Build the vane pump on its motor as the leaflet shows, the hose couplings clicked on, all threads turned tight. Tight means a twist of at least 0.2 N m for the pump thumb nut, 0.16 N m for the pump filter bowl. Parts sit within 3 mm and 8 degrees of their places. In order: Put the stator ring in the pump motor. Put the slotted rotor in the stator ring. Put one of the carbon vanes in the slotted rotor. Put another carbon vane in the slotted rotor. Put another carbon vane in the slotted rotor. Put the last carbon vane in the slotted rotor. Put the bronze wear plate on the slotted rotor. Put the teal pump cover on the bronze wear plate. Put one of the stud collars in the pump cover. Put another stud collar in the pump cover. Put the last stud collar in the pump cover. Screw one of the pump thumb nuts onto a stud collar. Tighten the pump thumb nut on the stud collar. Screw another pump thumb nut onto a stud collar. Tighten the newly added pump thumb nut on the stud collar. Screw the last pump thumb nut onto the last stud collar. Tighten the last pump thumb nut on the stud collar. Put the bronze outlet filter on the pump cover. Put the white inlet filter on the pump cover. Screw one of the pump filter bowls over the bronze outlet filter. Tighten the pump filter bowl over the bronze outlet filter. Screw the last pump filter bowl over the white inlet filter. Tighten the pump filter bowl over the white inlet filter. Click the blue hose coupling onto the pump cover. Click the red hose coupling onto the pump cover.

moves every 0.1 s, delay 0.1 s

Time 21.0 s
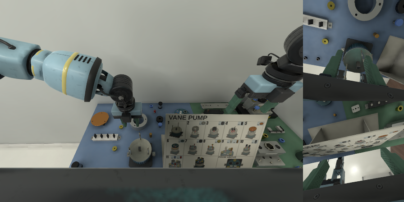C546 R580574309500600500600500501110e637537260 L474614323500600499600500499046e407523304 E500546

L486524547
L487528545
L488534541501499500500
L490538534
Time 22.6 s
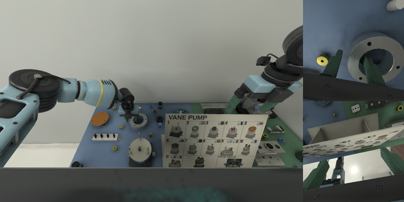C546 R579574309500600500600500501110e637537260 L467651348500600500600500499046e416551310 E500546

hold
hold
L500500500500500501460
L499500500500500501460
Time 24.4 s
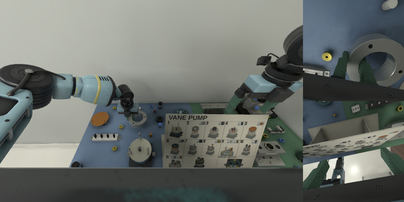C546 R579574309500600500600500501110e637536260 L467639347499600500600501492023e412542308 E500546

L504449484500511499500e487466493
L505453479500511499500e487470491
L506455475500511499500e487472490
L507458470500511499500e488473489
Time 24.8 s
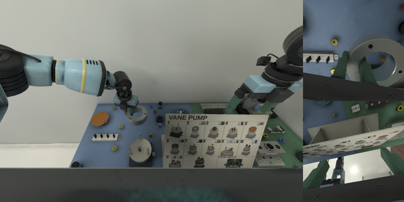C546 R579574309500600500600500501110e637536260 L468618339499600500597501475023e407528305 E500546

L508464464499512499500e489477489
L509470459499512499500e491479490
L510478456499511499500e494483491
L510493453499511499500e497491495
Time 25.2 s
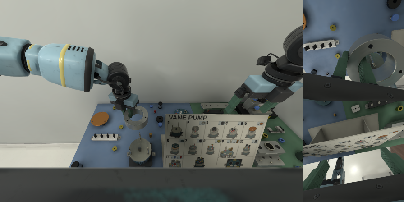C546 R579574309500600500600500501110e637536260 L471605326499600501592501460023e404520301 E500546

L510504456500510499500e502495499
L507518467499508499500e505506505
L504523482499506499500e505511507
L501515493e502507503
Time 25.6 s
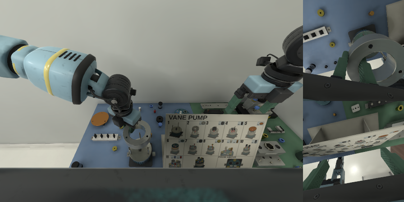C546 R579574309500600500600500501110e637537260 L474607308499600501585501447023e405519301 E500546

L500504498499501499500
hold
hold
hold
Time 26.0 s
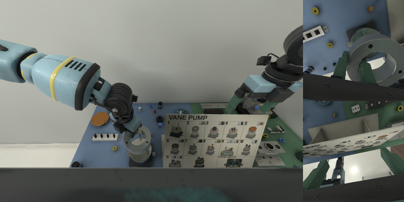C546 R579574309500600500600500501110e637537260 L474611306499600500583501444023e406521302 E500546

L501499499499500498500
L501500498498501498500
L500501499
L500503500
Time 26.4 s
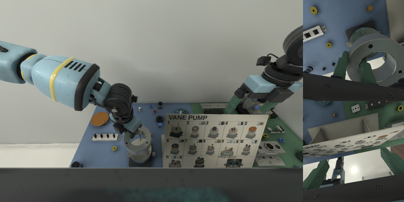C546 R579574309500600500600500501110e637537260 L475612306500600499583499444023e406521302 E500546

L500504499
L500504499
L501503500
L501504500
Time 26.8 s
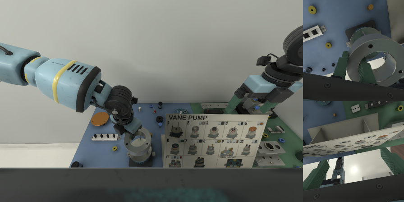C546 R579574309500600500600500501110e637536260 L475614306500600499583499444023e406523303 E500546

L500504499
L500501499
hold
hold
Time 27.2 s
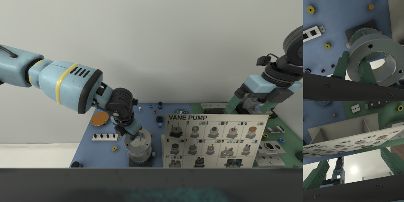C546 R579574309500600500600500501110e637537260 L475616306500600499583499444023e406524303 E500546

L500508500
L500517500
L500522500
L499523499
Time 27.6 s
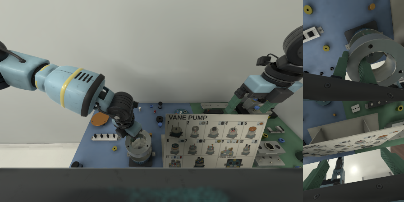C546 R579574309500600500600500501110e637537260 L475623306500600499583499444023e408528305 E500546

L499521499e507512504
L499519499
L499516500
L499512500
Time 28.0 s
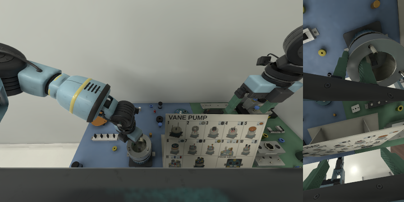C546 R579574309500600500600500501110e637537260 L475632306501600499583499444023e410534307 E500546

L499506500
hold
hold
hold
L500498500
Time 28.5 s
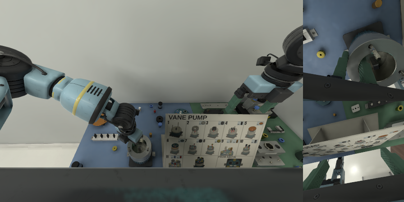C546 R579574309500600500600500501110e637537260 L475633306500600499583499444023e410535307 E500546

hold
hold
hold
L500500500500500500513
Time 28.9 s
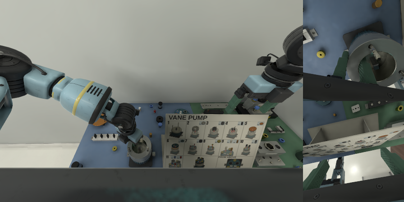C546 R579574309500600500600500501110e637537260 L475633306500600499583499444023e410534307 E500546

hold
hold
hold
R501500500500500500460 L500499500
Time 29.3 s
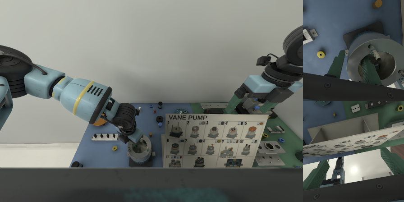C546 R579574309500600500600500501110e637537260 L475633306500600499583499444036e411535307 E500546

R510504495500502500500 L499489500
R523509489501505500500 L499475499
R535514485501508500500 L500462499500499500500
R542517483501509500500 L500454499
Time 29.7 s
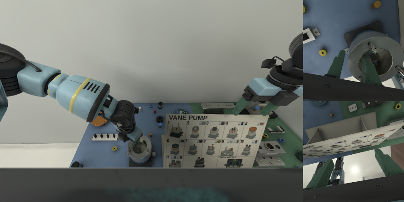C546 R586577306500600501600500496073e641540250 L475626306500600499583499444036e408528305 E500546

R545519484501509500500 L493453500500496500500e484469485
R545519486501510499500 L483455500500491500524
R545518487501510499500 L473460501500489500500
R546518487501510499500 L465467501500488500500
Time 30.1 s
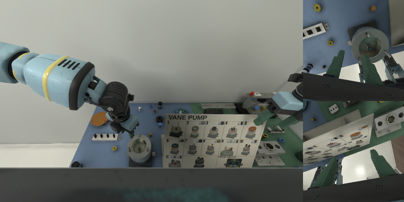C546 R606585299500600502598500481070e644545230 L469605306501600499588499452053e397517297 E500546

R546519489501510499500 L460472501500488500500e461489468
R546519490501510499500 L457475501500489501500e461493466
R547520491501509500500 L456477501500489501500e462498464
R547521492501509500500e497507479 L455480501499489500500e463505463
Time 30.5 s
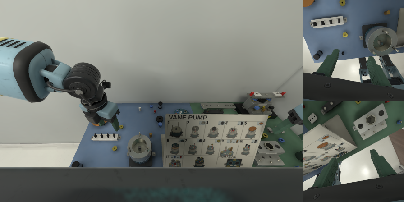C546 R626594294501600503594500467070e643547217 L452593307500600500595500468060e379514282 E500546

R547520494501510499500 L454480502500488500500e467507462
R546520495501510499500 L453483502500488501500e469510462
R546520496501510499500 L453483502500489501500e472517464
R547522496501510498500 L453484501500489501500e474524466
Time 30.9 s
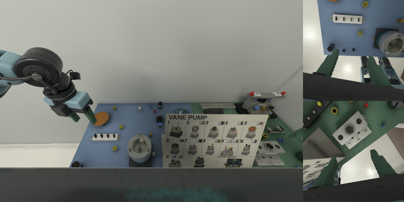C546 R647603292502600505588501453070e643549212 L432585308501600500599499485060e365520265 E500546

R546523497501509498500 L457486501500490501500
R546523499501509499500 L464488502500491501500
R546523501501510499500 L478492502
R545525502501510499500 L492498501500498501500
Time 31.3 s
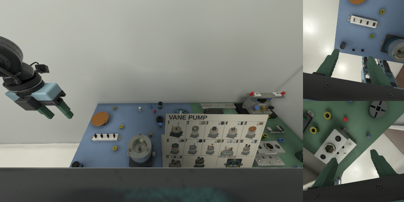C546 R665612290504600505582500442070e643549213 L416579308501600500600499499060e358526256 E500546

R544526503502510499500
R542528504502510499500
R539531505501509499500
R535534506501509499500
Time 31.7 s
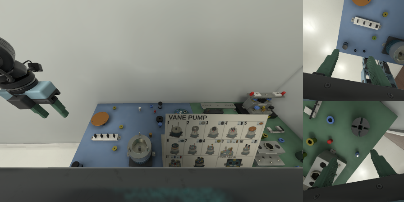C546 R687625291505600506571501429070e644549227 L414579308500600500600500501060e358527255 E500546

R526535506501508498500
R514534505501506498500
R505522503
R501508501
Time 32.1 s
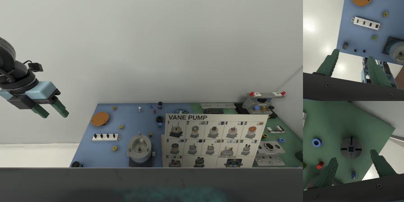C546 R696638292508600506563500423070e643551238 L414579308500600500600500500060e358527254 E500546

hold
hold
hold
hold
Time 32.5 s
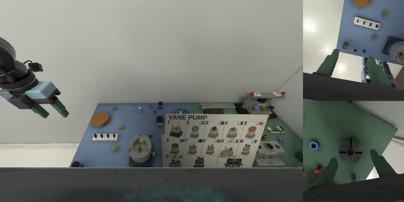C546 R697640293508599507563500422070e643552240 L414579308500600500600500500060e358527255 E500546

hold
R499500501
hold
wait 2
R500502501500492500500
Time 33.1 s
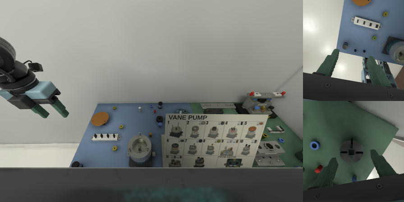C546 R696641293508599507563500422070e643552240 L414579308500600500600500500060e358527255 E500546

R501504502499485500500
R501504503499482500500
R501504503500481501500
R501504503500482501500
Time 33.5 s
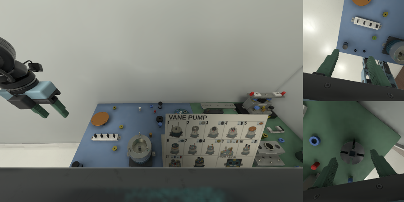C546 R697642294506600507578500438070e642554243 L414579308500600500600500500060e358527255 E500546

R501505502500483500500
R501507501500490500500
R500509501500497500500
R500509501
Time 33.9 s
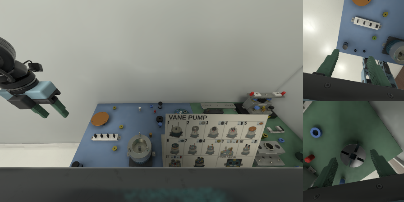C546 R697644295504600508589500454070e642555245 L414579308500600500600500500060e358527255 E500546

R500506500
hold
hold
hold
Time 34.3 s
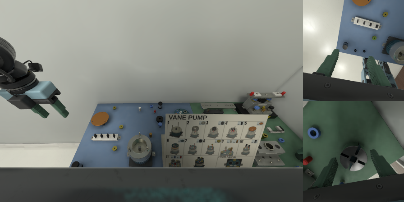C546 R697647295504600508589500454070e641557247 L414579308500600500600500500060e358527255 E500546

R501500499500500500460
R501500500500500500460
R500500500500500500460
R500500500500500500490
R500500500500500500490
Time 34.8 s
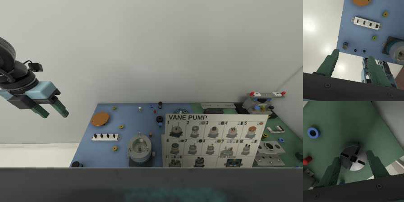C546 R697647295504600508589500454055e641557247 L414579308500600500600500500060e358527255 E500546

R500500500500500500490
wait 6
R500500499
hold
hold
R498484499
R493468500500501500500
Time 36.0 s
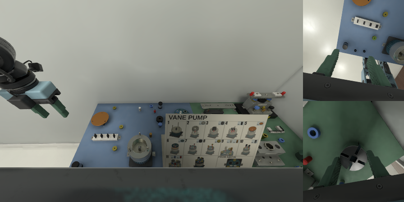C546 R696645294504600508589500455055e642555245 L414579308500600500600500500060e357527254 E500546

R482457501501502500500
R471454501501503500500
R464455501501503500500
R461459501500503500500e501499463
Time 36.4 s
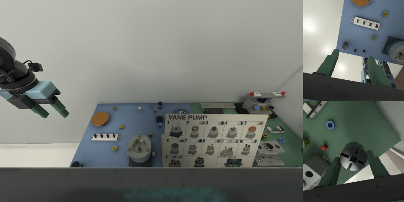C546 R686626295505600508587500451055e644548227 L414579308500600500600500500060e358527255 E500546

R459462502500503500500e499504470
R457465502500503501500
R455465502501502501500
R454469501500502501500 L499502500
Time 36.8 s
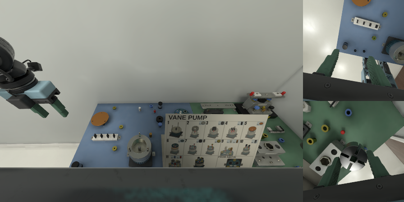C546 R667611295505600508585500447055e643549216 L414579308500600500600500500060e358527255 E500546

R452470502500503500500
R451471502500503500500
R451473501500503501500
R450474502500502501500e501502503
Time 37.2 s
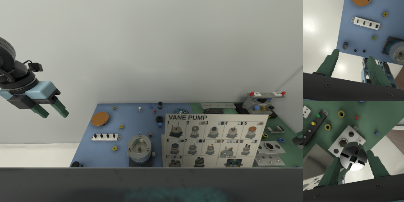C546 R650601295506599508583499444055e643549214 L414579308500600500600500500060e358527255 E500546

R449476502500502501500e501502509
R448477502500503501500
R447481501499503501500
R447478502500502500500
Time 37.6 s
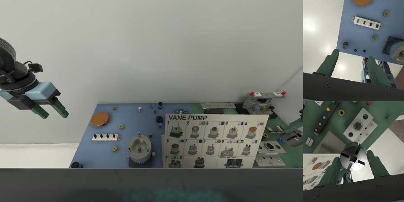C546 R625590296506599508580500440055e644548218 L414578308500600500600500500060e357527254 E500546

R447482501500502500500
R446484501500502501500
R445485501500503501500
R445486501500503501500
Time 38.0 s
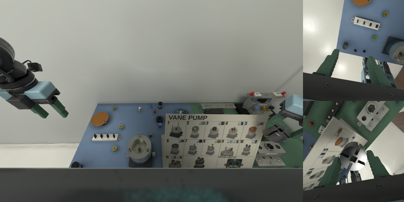C546 R605584296507599508578500437055e644546227 L414578308500600500600500500060e358527254 E500546

R445488501499502501500
R445490501499502501500e489483550
R444492501500502500500e485480552
R444493501500503500500e480480554
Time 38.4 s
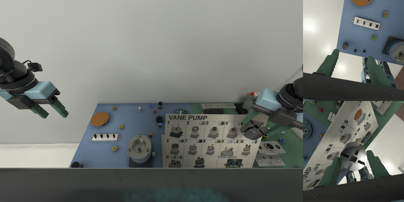C546 R579579297507599508575500433055e640538253 L414578308500600500600500500060e358527254 E500546

R444495501499503501500e473482555
R444497501499502501500e467482555
R444499501500502501500e462482552
R444501501500503500500
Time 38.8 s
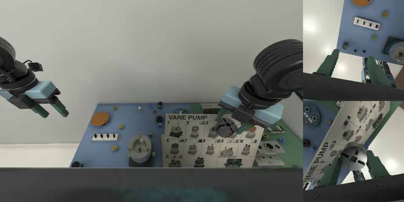C546 R555579297507600507572500430055e626531276 L414579308500600500600500500060e358527254 E500546

R444502501500503500500
R444505500499503501500
R445507500
R445509500500502500500
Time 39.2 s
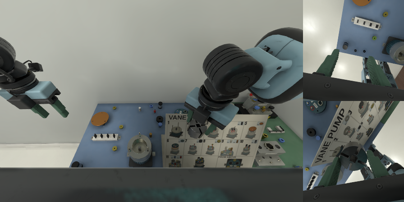C546 R531581298507600507569500427055e605527295 L414579308500600500600500500060e358527255 E500546

R446512500500503500500e444497528
R447513500500503501500e445500522
R448516501500503501500e446505518
R449519501500503500500e446509514
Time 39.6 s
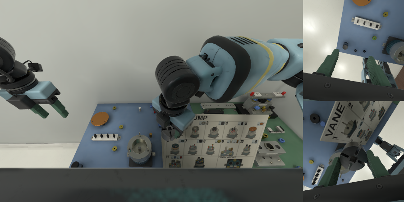C546 R508588298507599507565500424055e581527306 L414578308500600500600500500060e358527254 E500546

R451524500499503500500e448512511
R453527500e451515507
R459534500500502500500e457521505
R468538500500503500500e465523502
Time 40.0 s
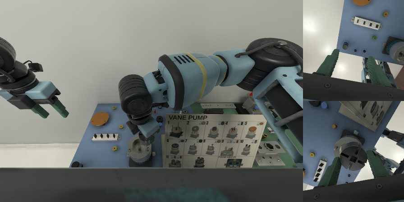C546 R489600299508599506562500422055e560534310 L414579308500600500600500500060e358527255 E500546

R482541499e479524502
R494537500e491521501
R500522500e498512500
hold
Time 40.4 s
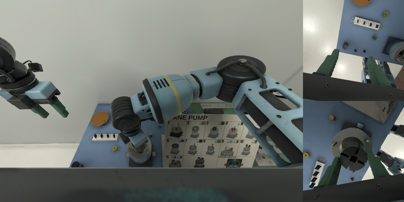C546 R484615299508600506561500420055e554542310 L414579308500600500600500500060e358527254 E500546

hold
R500499500500500500500
hold
R499499501499500501500
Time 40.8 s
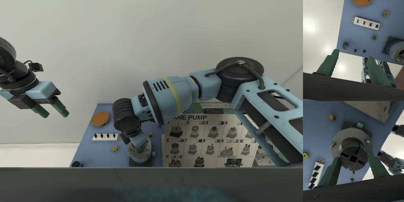C546 R484616299508600506561500421055e554543310 L414579308500600500600500500060e358527255 E500546

R499500502
R499501502499501501500
R500503500
R500504500
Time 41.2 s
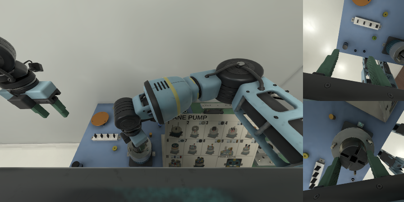C546 R484617300506600504560500420055e554545310 L414579308500600500600500500060e358527255 E500546

R500504500
R500502499
R500501498
R500501498
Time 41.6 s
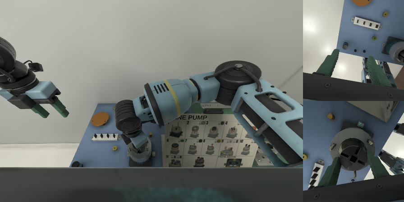C546 R484619300506600504560500420055e554546310 L414579308500600500600500500060e358527255 E500546

R500503499
R500504500
R500498500
hold
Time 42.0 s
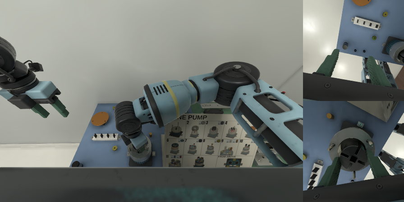C546 R484620300507600504560500420055e554546311 L414579308500600500600500500060e358527255 E500546

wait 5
R500499500
hold
R500502500
R500504500
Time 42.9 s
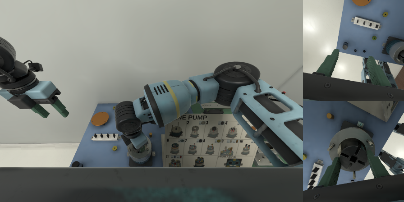C546 R484620300506600504560500420055e554546311 L414579308500600500600500500060e358527255 E500546

R500506500
R500498500
hold
hold
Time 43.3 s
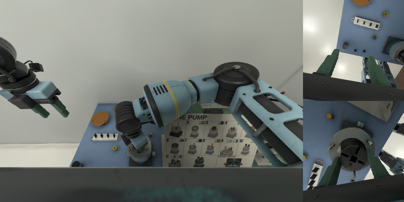C546 R484620299507600504560499420055e554547311 L414579308500600500600500500060e358527255 E500546

hold
hold
hold
R500499500
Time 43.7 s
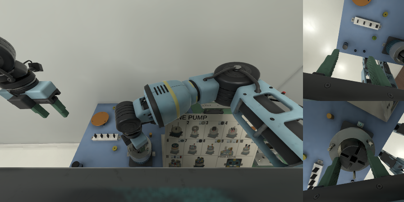C546 R484620299506600504560500420055e554547311 L414579308500600500600500500060e358527255 E500546

R500500500
R500500500
R499501500
hold
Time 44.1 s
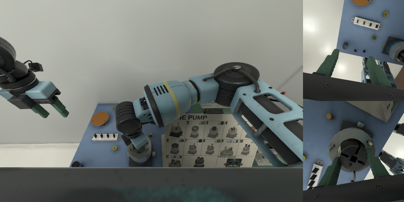C546 R484620300507600504560499420055e554547311 L414579308500600500600500500060e358527255 E500546

R499500500
hold
R499499500
R499500500
R499500500
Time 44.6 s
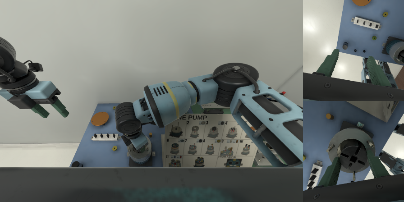C546 R484621299507600504560499420055e554547310 L414579308500600500600500500060e358527255 E500546

R499500500
R499501500
hold
hold
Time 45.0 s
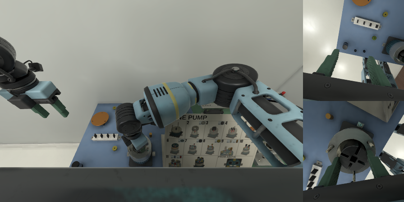C546 R484622299507600504560499420055e554548310 L414579308500600500600500500060e358527255 E500546

R499499500
R499500500
R499501500
hold
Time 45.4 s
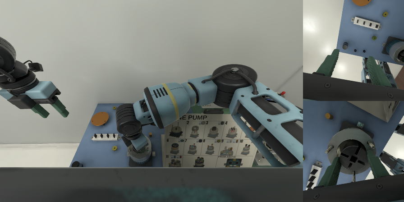C546 R484623299507600504560499420055e554548310 L414579308500600500600500500060e358527255 E500546

R499500500
hold
hold
R499499500
R499500500
